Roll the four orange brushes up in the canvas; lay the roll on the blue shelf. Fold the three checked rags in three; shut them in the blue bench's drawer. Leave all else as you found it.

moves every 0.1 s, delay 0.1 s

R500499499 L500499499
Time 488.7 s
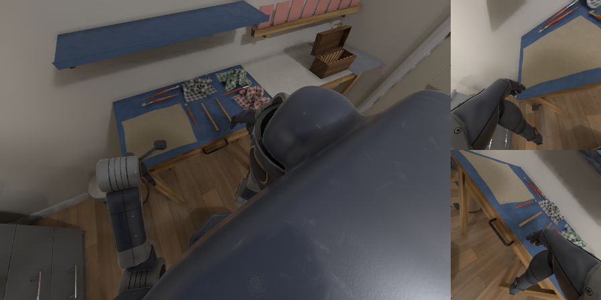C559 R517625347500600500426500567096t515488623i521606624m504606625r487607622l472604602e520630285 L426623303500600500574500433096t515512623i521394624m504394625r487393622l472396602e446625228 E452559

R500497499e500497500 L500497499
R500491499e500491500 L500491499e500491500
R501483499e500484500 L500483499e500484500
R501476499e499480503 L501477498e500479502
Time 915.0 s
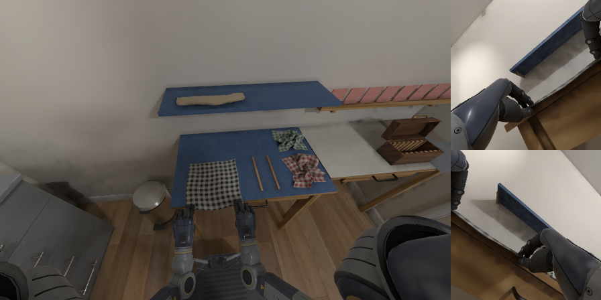C549 R511658314490540591493408539000t515540626i524552626m507553627r490540566l478539560e573622219 L462658309492540591500592460000t515460626i525448626m507447627r490460566l478461559e423620203 E494549

Rt501511496i498494498m499494497r500500499l501500499 Lt501489496i497507497m499506496r500500499l501500499
Rt501516494i497492497m499492495r500500497l501500497 Lt501483494i496510497m499509495r500500497l501500497
Rt502519493i497491496m499490495 Lt502481493i496510496m499510495
Rr500500497l501500497 Lr500500497l501500497
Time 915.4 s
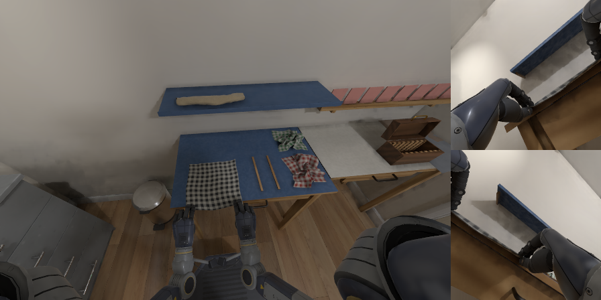C549 R511658314490540591493408539000t515540625i524550626m507553626r490540564l479539558e573622219 L462658309492539592500592460000t515459625i524449626m507447626r491460564l479461557e423620203 E494549

Ri498492497m499491496r500500497l501500497 Lr500500497l500500498
Rr500500497 Ll500500498
Rr500500497l500500498 Lr500500497l500500498
R501500500r500500497l500500498 L499500500l500499498
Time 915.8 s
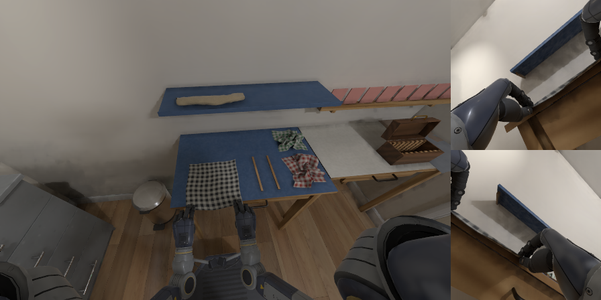C549 R511657314490540591493408539000t515541625i525550626m507553626r490540561l479539555e573622219 L462658309492539592500592460000t515459625i524449626m508447626r491460561l479461555e423620203 E494549

R501499499499500500500l500501498 L498499499499500500500r499500497l500499498
R501498498498500500500r500501498 L498498498498500500500r499499498
R502497497498500500500l500501499 L499497496498499500500l500499499
R503494496498500500500r500501499l500501499e502495490 L499495495497499500500r500499499l500499499
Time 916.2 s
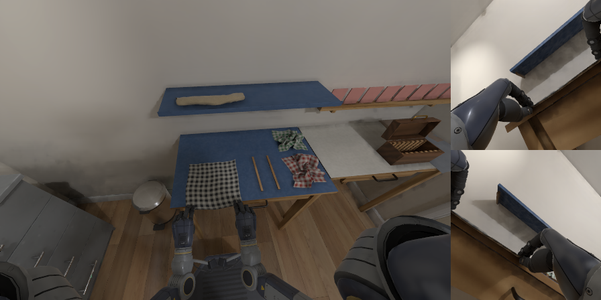C549 R511657313490541591493409541000t515541625i525550626m507552626r490540558l479540552e574621218 L462657308492541591500591459000t515459625i524449626m508447626r490460558l479460552e423619202 E494549

R503493494497500499500r499501499 L498493494496500500500r500499499
R503493493495501499500l500501499 L498493492496500500500r500499499l500499499
R503493492494501499500r500501499 L499492491495500500500r500499499
R503492490494500499500r500501499 L499492490493499499500r500499499
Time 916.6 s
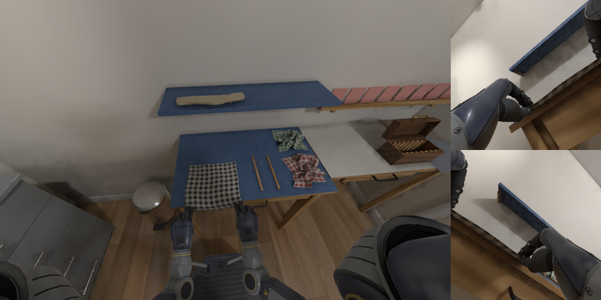C549 R512654310491547588492412547000t515542625i525550626m507552626r490541557l478541551e576617212 L462654305492547588500588453000t515459625i524449626m508448626r490459557l478458551e421615197 E494549

R503491490493500499500 L500491490492499499500r500498499
R503490491491500499500r500501499 L500490491491500499500
R502489493490500499500 L499489492490500499500e503484481
R502488495489501499500 L499488495489500499500e507484481
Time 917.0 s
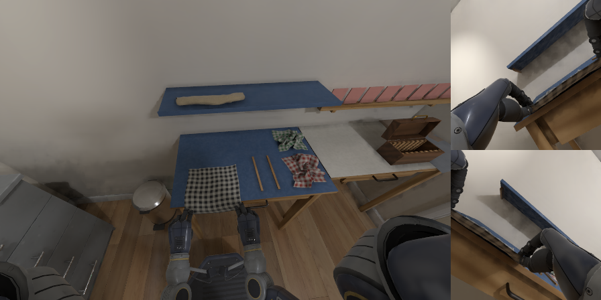C549 R512651306491557582491418556000t515542625i525550626m507552626r490542556l478541551e577613207 L463651301493557582502582443000t515459625i524449626m508448626r490457556l478458551e420611192 E494549

R502487498488501499500 L498487498489500499500e511485482
R501487502488500498500 L498487502488500499500e518487482
R501487506488500498500 L498487506487499499500
R501488509487500499500 L498488508487499499500
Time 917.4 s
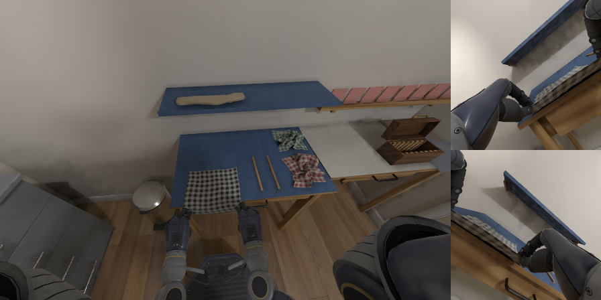C549 R512646305493572569489431572000t515542625i525550626m507552626r490543556l478541551e571606196 L463646300494572569503569428000t515458625i524449626m508448626r490457556l478458551e430603182 E494549

R501490509488500499500t501516494e448487475 L497491508488500499500
R501492508491500499500e444486479 L497493507491500500500e555493493
R501492508494500499500e454490489 L497491508494500500500e542497500
R502493508495500499500 L496491508495500499500e521503504
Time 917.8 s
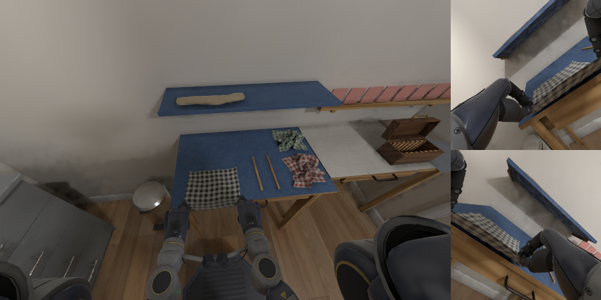C549 R512643308494583556489444582000t515542625i525551626m507552626r490543556l478541551e549601188 L462643303495583556505556417000t515458625i524449626m508448626r490457556l478458551e451601178 E494549

R503493509494501499500e493510507 L496493509494500499500e493514510
R502493512491501499500e517528523 L497494511490500500500e466529521
R500494513487500498500e523539536 L497494513487500500500e462536532
R499496514486499498500e514539542 L498496514486500499500e476535538
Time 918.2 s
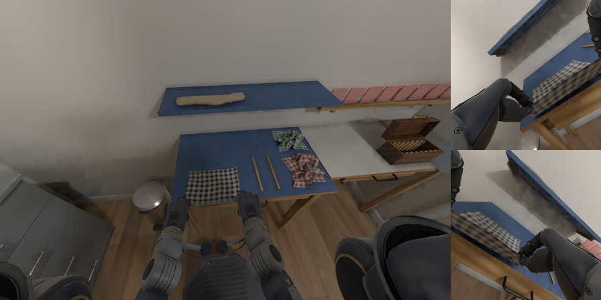C549 R512640312495589546489454588000t516542625i525551626m507552626r490543556l478541551e552612197 L462640307496589546505546411000t515458625i524448626m508448626r490457556l478458551e442612187 E494549

R499497514487499498500e506536545 L498497514487500499500e491533541
R500497514487499498500e498532547 L498497514487500500500e500530543
R500498513487500498500 L498498513487500500500
R499499514487500498500 L498499514487500499500
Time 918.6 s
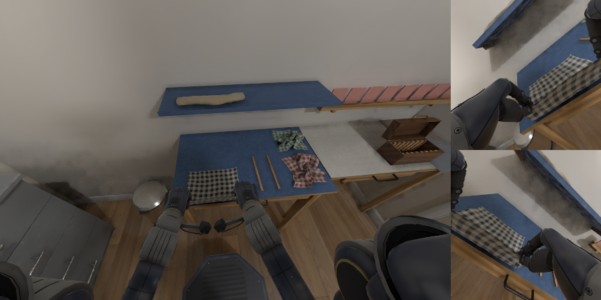C549 R511639316496596529487471595000t516542625i525551626m507552626r490543556l478541551e553623211 L461640311498596530506530405000t515458625i524448626m508448626r490457556l478458551e440622200 E494549

R499499514487500498500 L497499514487500499500
R500499514488500498500 L497499514488500499500
R500500514489500499500 L498500514489500499500
R500500514489500499500 L498500514489500499500
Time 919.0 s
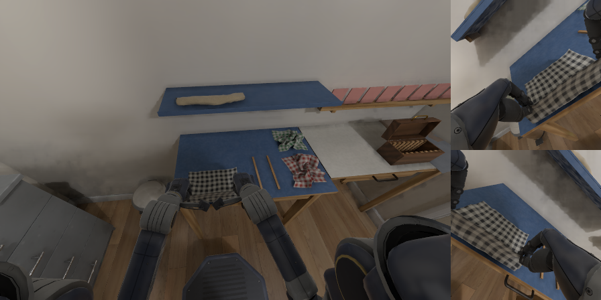C549 R511639322498599511487489599000t516542625i525551626m507552626r490543556l478541551e551631234 L461640317500599511506511401000t515458625i524448626m508448626r490457556l478458551e443630220 E494549

R500501514490500499500 L498501513490500499500
R500503514491500499500 L497503513491500500500
R500505514491500498500 L497504513491500500500
R500506513491500498500 L498505513492500499500
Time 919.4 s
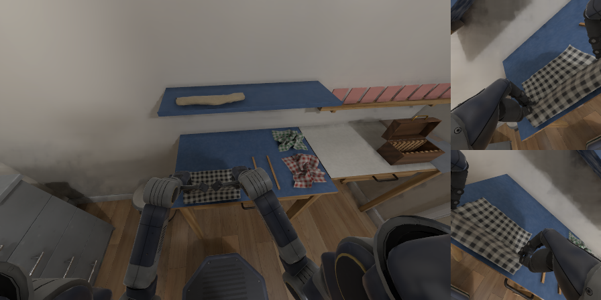C549 R510641328500600494487506599000t516542625i525551626m507552626r490543556l478541551e553632256 L460641323501600494506494400000t515458625i524448626m508448626r490457556l478458551e443633241 E494549

R500506512492500499500 L498506512493500499500t501483494
R500506510494500499500 L498507510493500500500
R500506508495500499500 L498507508494500500500
R501506507496500500500 L498506506496500499500
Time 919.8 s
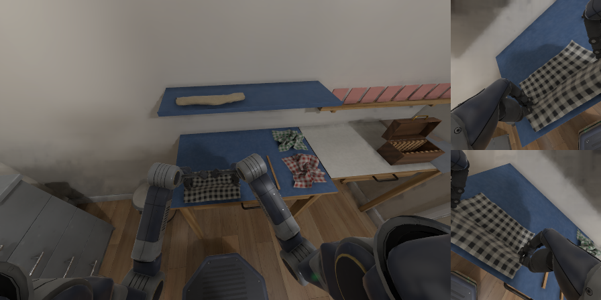C549 R510644332501598483487518598000t516542624i525551626m507552626r490543556l478541551e553631265 L460644328502598482506482402000t515458625i524448626m508447626r490457556l478458551e443632249 E494549

R501505506497500500500 L499505505497500499500
R501504504497501499500 L499504504498500500500
R501503503498501499500 L499503503498500500500
R501502502499500500500 L499502501
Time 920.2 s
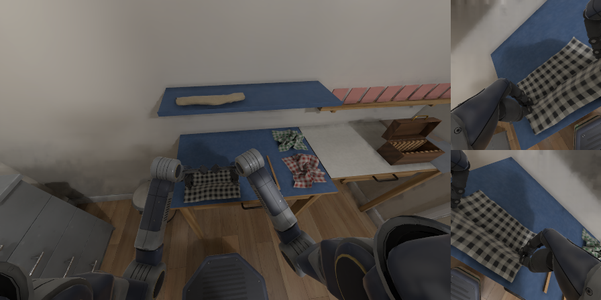C549 R509646335502597478487522597000t516542624i525551626m507552626r490543556l478541551e553630267 L460646330503597478505478403000t515458625i524448626m508447626r490457556l478458551e443632252 E494549

R501501501 L499501500
hold
hold
R502502500499500499500 L500502500499500500500
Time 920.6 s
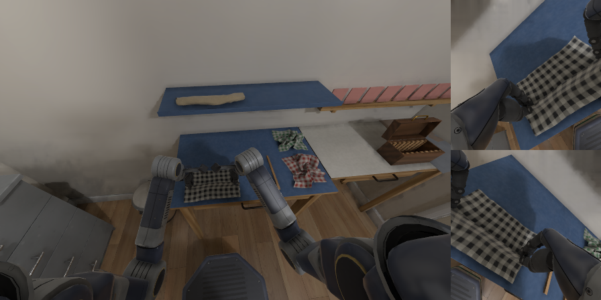C549 R509647335501597477487523596000t516542624i525551626m507552626r490543556l478541551e553630268 L459647330503597477505477403000t515458625i524448626m508447626r490457556l478458551e443632253 E494549

R502504501498500499500 L500504500498500500500
R502506502498500500500 L500506500
R503507501498500500500 L500508500498500500500
R503508500 L500509500
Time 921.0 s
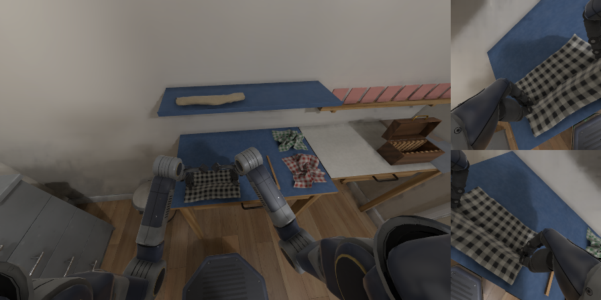C549 R510649336502597474486526596000t516542624i525551626m507552626r490543556l478541551e553630268 L460649331504597474505474403000t515458625i524448626m508447626r490457556l478458551e443631253 E494549

R502508500 L500508500
R501507499 L499507499
R501506499 L499505498
L499503498
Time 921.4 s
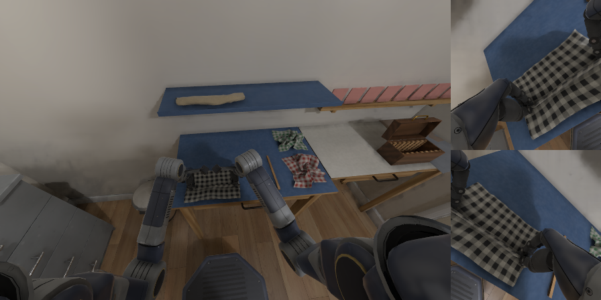C549 R510652336502596473486527595000t516542624i525551626m507552626r490543556l478541551e553630267 L460653331504596473505473404000t515458625i524448626m508447626r490457556l478458551e443632252 E494549

hold
hold
hold
R501500502506501500500t501513495i497493497m499493496r499500501l500500501 L499500502507499501500t501487495i498508497m498507496r500500501l500500501
R500500505513501501500t500501498i499503499m499503498r499500503l500500503 L499500505513499502500t500499498i500498499m499498498r500501502
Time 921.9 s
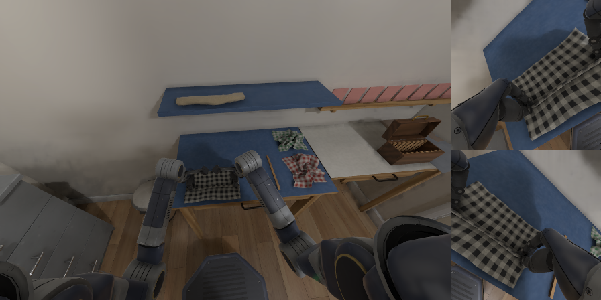C549 R510653336502597474487526596000t516542624i525551626m507552626r490543556l478541551e553631265 L460653331504597475505475403000t515458625i524448626m508447626r490457556l478458551e443632250 E494549

R500500504515500501500t499487500i499513500m499513499r500498508l501498507 L500499504514500502500t500513499i500487500m499487499r500501505l500501504
R501499504515500501500t499482500i500515500m499516499r500499506l500499505 L500499503515500502500t500518500m500484500r500502505l501502505
R500499505513500501500t499482501i499514500m500513501r500499503 L500499505514500501500t500517500i499485500m500486500
R499499507512500501500t500491500m500506500r500500502l500500502 L500499507512500501500t500509500i499492499m500494500r500500502
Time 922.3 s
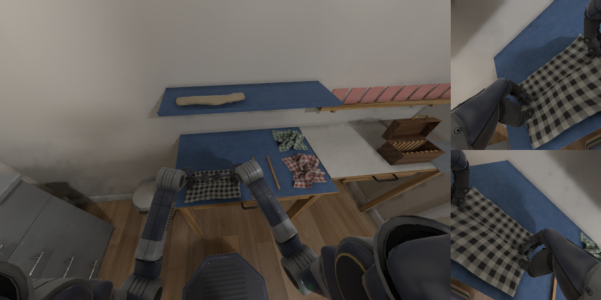C549 R510653339500600496487504599021t515530624i525565626m506566625r490541563l478540557e552633254 L459653334501600496506496400021t515471624i524437626m507434626r490459561l478460555e444633240 E494549

R499499508509500501500t500497500i499503499r500500502 L499499508509500501500t500503500r500500502l500500502
R499499508506500501500r500500502 L499498508506500501500
R499498509504500500500 L499498508504500501500r500500502l500500502
R500496507503500500500r500499501l501499501 L500497508503500500500r500500502
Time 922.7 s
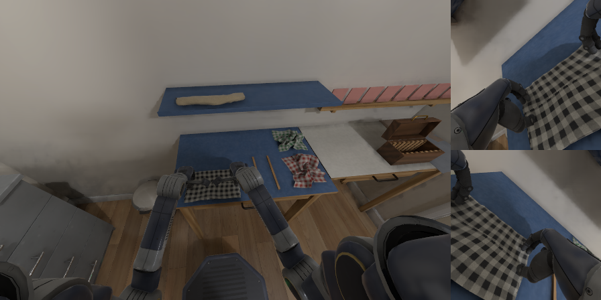C549 R509653344499600507487492599031t515524624i524570625m506569625r490541565l478540559e552633252 L459653339500600508506508401031t515476624i523430625m507430625r490459563l478460558e444633238 E494549

R500493504 L500493505502500500500
R500489502502500500500 L499489501502500500500r500501501l500501501
R500487499503500500500 L500487499503500500500r500501501
R500487497503500501500 L500486497503500500500
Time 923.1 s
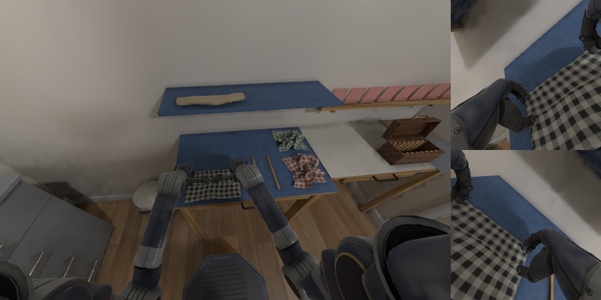C549 R509649346499599511486489598031t515524624i524570625m506569625r490540566l479539560e552633253 L459650341500599511506511401031t515476624i523430625m507430625r490459565l478461559e444633239 E494549

R500489497502500501500 L501489497502500501500l501500500
R500491498502500500500 L501492498502500501500
hold
hold
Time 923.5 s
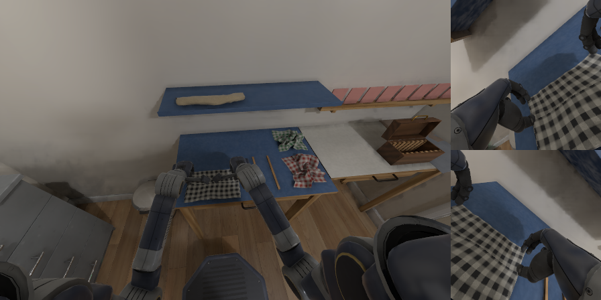C549 R509645345498599514487486598031t515524624i524570625m506569625r490540566l479539560e552633253 L459645340499599515506515401031t515476624i523430625m507430625r490460566l479461559e444633239 E494549

L500499499
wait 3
R500499499
hold
hold
R500499495501500500500t500494500i500506500m500506500 L501500495501500500500t500506500i500494500m500494500
R500500490502500500500 L501500490502500500500
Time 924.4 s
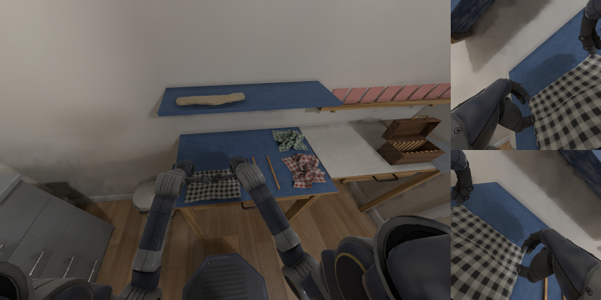C549 R509645345498599515487485598031t515524624i524570625m506570625r490540566l479539560e552633252 L459645340499599515506515401031t515476624i523430625m507430625r490460566l479461559e444633238 E494549

R500500482503500501500m500505500 L502499482503500500500
R500500477505500501500 L503500477505500500500
R501500475505500500500 L503501475505500501500
R501501474505500500500 L502501474505500501500
